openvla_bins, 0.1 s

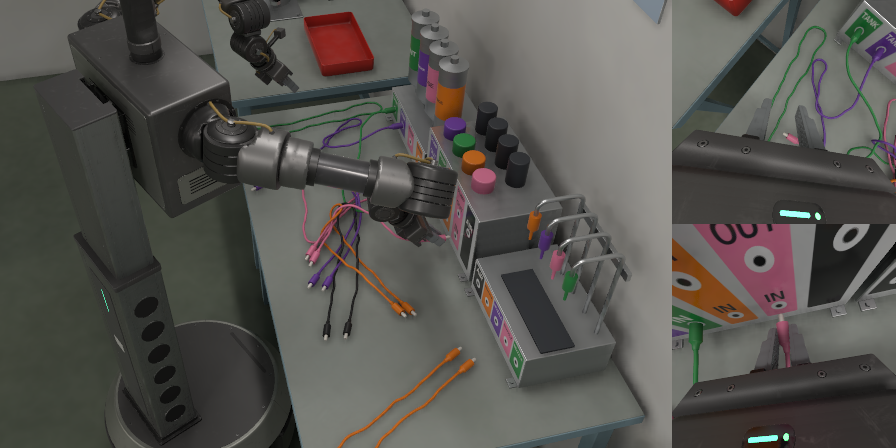R 244 32 1903, 67 41 63, 23 68 -69, 15. L -129 -387 2185, 45 34 83, 62 55 -56, 34. Base. Camera 1420, -1 -71 -70

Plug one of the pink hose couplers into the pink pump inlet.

128 128 128 128 128 128 0 128 128 128 128 128 128 80 128 128 128
